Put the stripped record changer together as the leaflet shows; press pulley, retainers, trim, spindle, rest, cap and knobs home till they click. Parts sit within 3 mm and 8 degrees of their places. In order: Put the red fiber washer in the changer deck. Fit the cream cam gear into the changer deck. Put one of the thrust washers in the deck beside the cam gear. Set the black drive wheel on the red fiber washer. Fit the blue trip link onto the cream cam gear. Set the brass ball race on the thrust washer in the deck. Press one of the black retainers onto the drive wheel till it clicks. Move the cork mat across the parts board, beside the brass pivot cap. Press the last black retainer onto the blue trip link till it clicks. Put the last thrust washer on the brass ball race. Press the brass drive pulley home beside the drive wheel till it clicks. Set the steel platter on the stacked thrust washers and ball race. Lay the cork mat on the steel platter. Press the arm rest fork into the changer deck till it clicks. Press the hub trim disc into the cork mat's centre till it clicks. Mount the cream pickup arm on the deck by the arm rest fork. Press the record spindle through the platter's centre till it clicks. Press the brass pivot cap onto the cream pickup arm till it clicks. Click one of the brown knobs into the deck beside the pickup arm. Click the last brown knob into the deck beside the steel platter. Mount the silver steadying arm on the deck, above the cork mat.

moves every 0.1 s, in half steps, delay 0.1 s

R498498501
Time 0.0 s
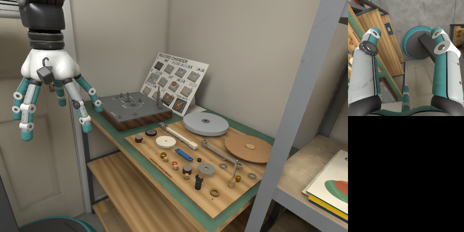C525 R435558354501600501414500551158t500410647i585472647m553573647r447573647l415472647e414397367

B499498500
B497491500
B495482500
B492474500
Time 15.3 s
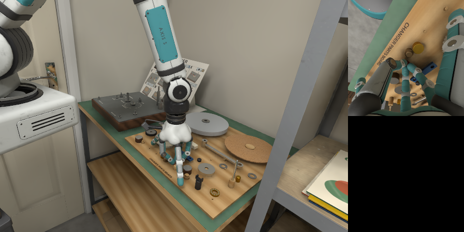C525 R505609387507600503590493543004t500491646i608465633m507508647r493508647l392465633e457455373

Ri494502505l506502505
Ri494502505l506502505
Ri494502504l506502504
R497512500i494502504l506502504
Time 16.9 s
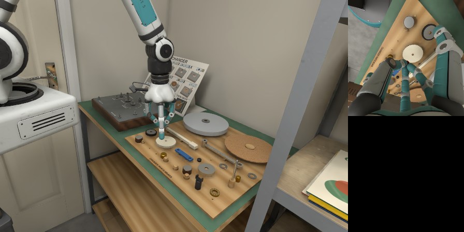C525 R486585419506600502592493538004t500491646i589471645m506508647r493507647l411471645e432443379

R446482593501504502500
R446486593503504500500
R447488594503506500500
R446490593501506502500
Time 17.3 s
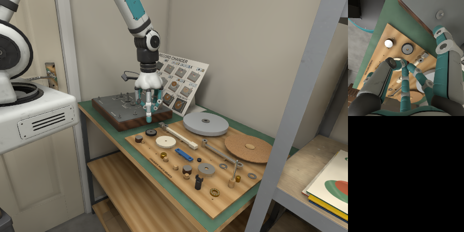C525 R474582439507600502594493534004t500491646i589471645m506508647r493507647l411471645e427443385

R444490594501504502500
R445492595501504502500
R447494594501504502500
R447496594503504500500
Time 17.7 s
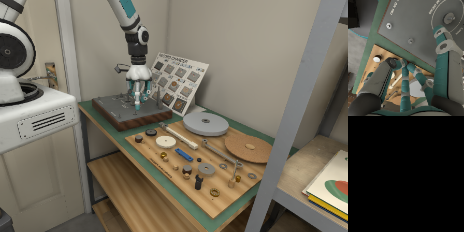C525 R464580457506600501595494532004t500491646i589471645m506508647r493507647l411471645e424446394

R446496593503504500500
R444496591501504502500
R447496591501504502500
R448498593503504500500
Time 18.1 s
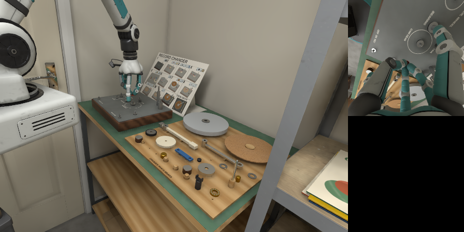C525 R452580478506600501596494529004t500491646i589471645m506508647r493507647l411471645e421450405

R447500591503506500500
R446502593
R446506593500504500500
R449510590500504500500
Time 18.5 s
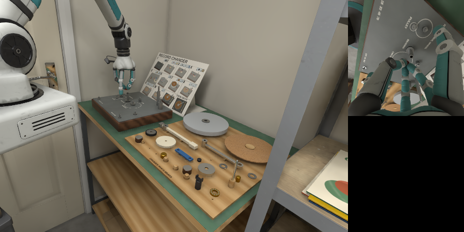C525 R440581498507600501597493525004t500491646i589471645m506508647r493507647l411471645e417458417

R453522582501504502500
R460530568503504500500
R478534538
R494528512
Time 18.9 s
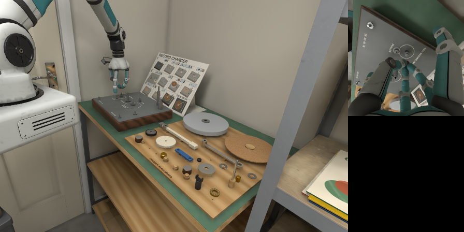C525 R431587513507600501597493522004t500491646i589471645m506508647r493507647l411471645e414469427

R500518497
R499508496
R500502497
hold
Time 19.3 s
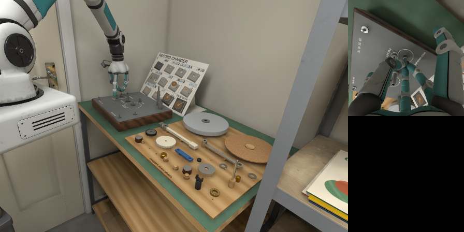C525 R431590513507600502597493522004t500491646i589471645m506508647r493507647l411471645e414470428

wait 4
R502496496
hold
R502498496
hold
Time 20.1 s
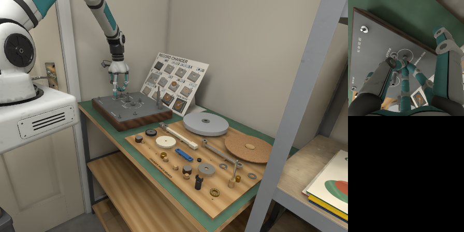C525 R432590513507600502597493522004t500491646i589471645m506508647r493507647l411471645e414470428

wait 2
R502502496
R501506494
R501508494
R500508497
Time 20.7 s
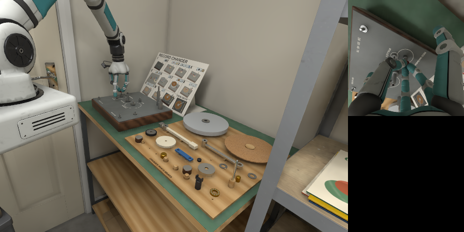C525 R432591512507600502597493522004t500491646i589471645m506508647r493507647l411471645e414470428

R500508497
R500508497
R500508497
R500510497
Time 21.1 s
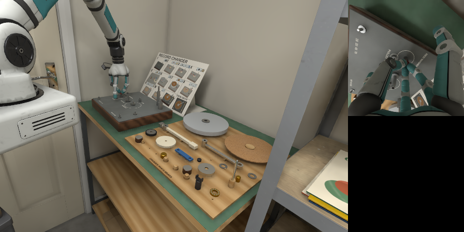C525 R432593512507600502597493522004t500491646i589471645m506508647r493507647l411471645e414471429

R500514497
R502498499
hold
hold
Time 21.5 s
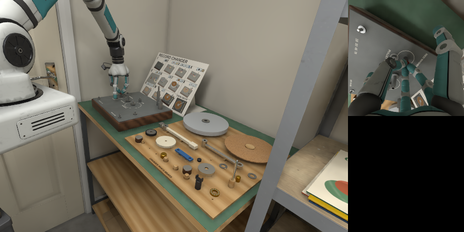C525 R432593513507600502597493522004t500491646i589471645m506508647r492507647l411471645e414471429

hold
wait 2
R499500496
R498502497
R494502499
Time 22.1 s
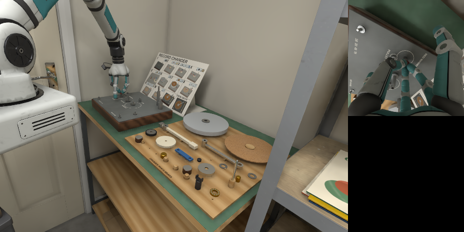C525 R432593513507600502597493522004t500491646i589471645m506508647r493507647l411471645e414471429

R496502498
R498498494
R501498492
R503498490
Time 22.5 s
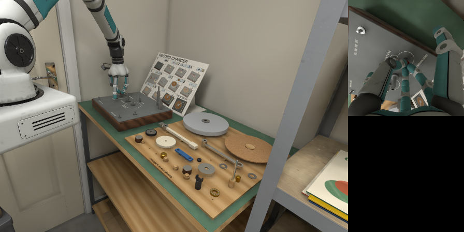C525 R431593512507600502597493523004t500491646i589471645m507509647r493508647l411471645e414471429

R505498494
R508498497
R507498500
R506498501
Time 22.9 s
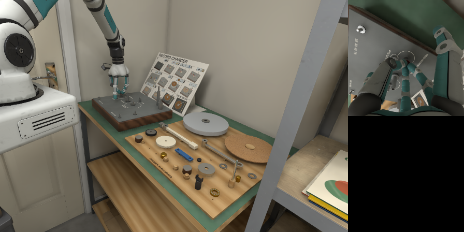C525 R432593512507600502597493523004t500490646i589471645m507508647r494507647l411471645e414471429

R502498503
R500498503
R497498502
R494496499
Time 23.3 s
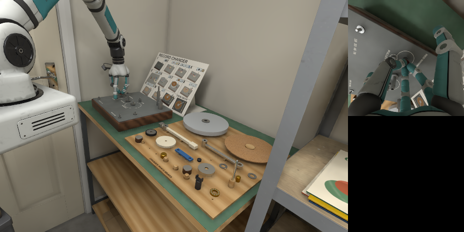C525 R432593513506600501597493522004t500490646i589471645m506508647r493506647l411471645e414472429

R498496497
R502498496
hold
R502496496
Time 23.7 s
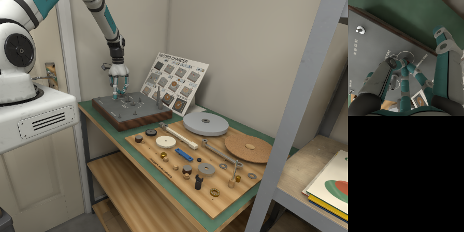C525 R432593513507600502597493522004t500491646i589471645m506508647r492507647l411471645e414472429

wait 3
R500498497
hold
R499502496
R500508497
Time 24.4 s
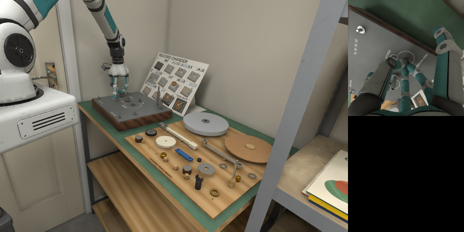C525 R432593512507600502597493522004t500491646i589471645m506508647r493507647l411471645e414471429

R500510497
R500510497
hold
hold
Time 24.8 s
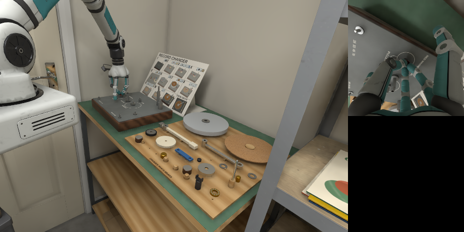C525 R431595512507600502597493522004t500491646i589471645m506508647r492507647l411471645e414472430

hold
R500502497t500504498m497496498r504497498
R500500497t500501500m501500500r501500500
Rt500499500r500501500
Rm501501500r499501500
Rt500498500m501501500
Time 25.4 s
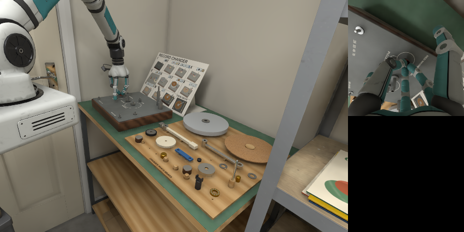C525 R431595512507600502597493522006t500490646i589471645m507509647r492508648l411471645e414472430

Rm501502500r499501500
Rt500495500i502499499m503504500r497505500l498499499
Rt500494500i511496494r498505499l489496494
Rt500496500i513496492r499504499l484495491
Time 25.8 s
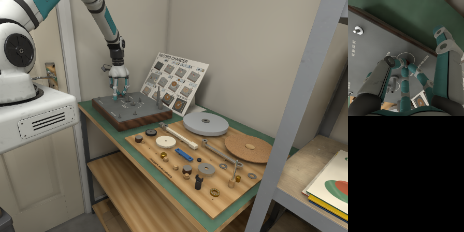C525 R431595512507600502597493522015t500484646i595469642m509512647r490512647l405469642e414472430

R500496497t500499501i516495490m500501500r501502500l487496492
R500488497t500497500i514496490m502503499r499503500l488496491
R501478494t500494500i510496492m503505499r497506500l491497492
R508460487500504500500t500491500i506498495m506508500r495508500
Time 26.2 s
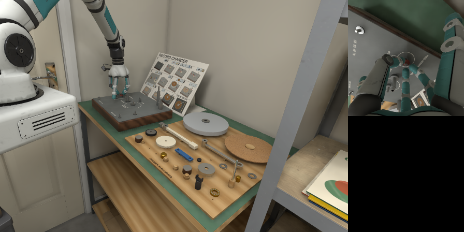C525 R431593512507600502597493522021t500481646i609465632m511515646r489515646l392465633e414471429

R517448476501508502500t500489500m507509500r493509500l496498496
R533448450501518502500t500489500m507510500r493510500
R550456425501526502500t500489500m507510500r493510500
R560468411501532502500t500489500m507510500r493510500
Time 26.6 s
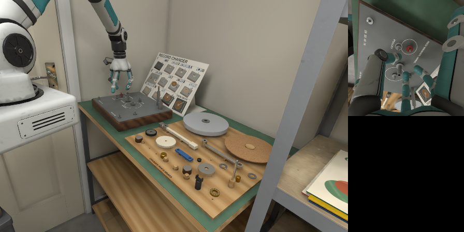C525 R440582500506600502600494507051t500466647i612464629m520527646r481527646l388463629e417461420

R562482407500534503500t500489500m507510500r493510500
R562492404500534503500t500489500m507510500r493510500
R562498404501534502500t500489500m507510500r493510500
R562500404501536502500t500489500m507510500r493510500
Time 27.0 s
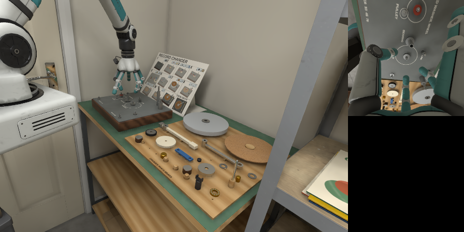C525 R452581483504600502599496485076t500454647i612464629m527537646r473537646l388463629e422453408

R562500404500536503500t500491500r494507500
R565502405500534503500
R563504406498534501500m502502500
R563504406500534500500
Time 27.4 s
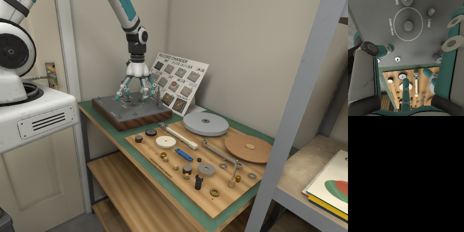C525 R465582463503600501592498460093t500445647i612464630m532544646r468544646l388463629e426449399

R562506404500534500500
R562510404500534503500
R562514404500534503500
R562516407498534501500
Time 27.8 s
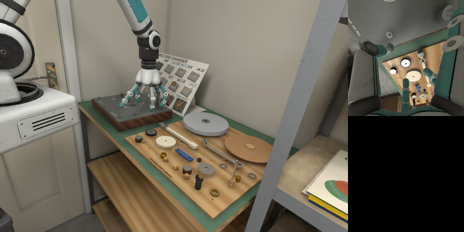C525 R479584443501600501578500438094t500445647i612464630m532544646r468544646l388463629e432447391

R560520408498534501500
R560530411498534501500
R556540413500532500500
R547554428500526500500
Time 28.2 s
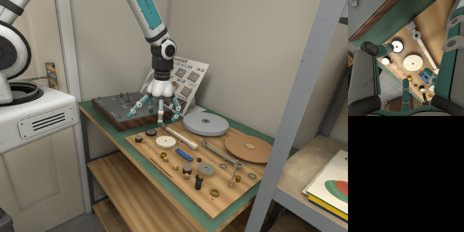C525 R492591425500600501560501420094t500445647i612464630m532544646r468544646l388463629e441449386

R535562446499518498500
R518556470499510498500
R505540489
R499520498
